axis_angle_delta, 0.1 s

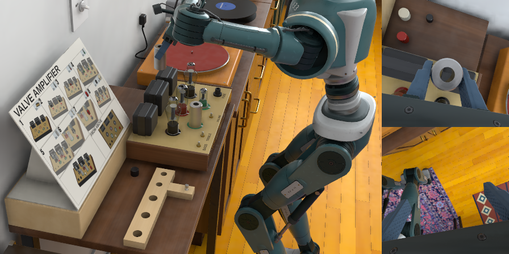R 243 -409 1072, 0 0 -100, 0 -100 0, 110. L 518 136 993, 46 12 -88, 26 -96 0, 39. Base. Camera -240 1680 1848, 32 -77 -55, -91 -41 4

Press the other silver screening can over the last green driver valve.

right position: 0.0 0.0 0.0
left position: -5.2 0.6 1.5; rotation: 0.17 0.27 -0.95 1.6; gripper: 2.9
base: 0.0 0.0 0.0
